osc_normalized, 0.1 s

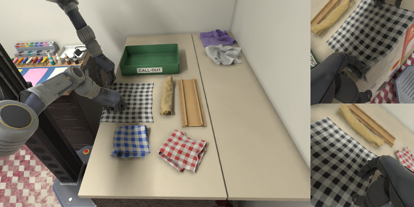R 360 -51 51, -7 10 -99, 99 14 -6, 38, tips 15 20 124, 24 73 126, 7 74 125, -10 40 66, -21 39 59. L 264 165 43, -26 -3 -96, -91 33 24, 36, tips 15 -21 124, 24 -72 125, 6 -72 126, -10 -40 66, -21 -39 60. Base. Camera 602 -631 641, -8 71 -70, 100 4 -7

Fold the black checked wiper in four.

[0.038, 0.003, -0.007, 0.003, -0.023, -0.004, 0.20, 0.000, 0.000, 0.000, 0.000, 0.000, 0.000, 0.000, 0.000, 0.000, 0.000, 0.000, 0.000, 0.000, 0.000, 0.000, 0.000, 0.000, 0.000, 0.000, 0.000, 0.000, 0.24, 0.000, 0.000, 0.000, 0.000, 0.000, 0.000, 0.000, 0.000, 0.000, 0.000, 0.000, 0.000, 0.000, 0.000, 0.000, 0.000, 0.000, 0.000]
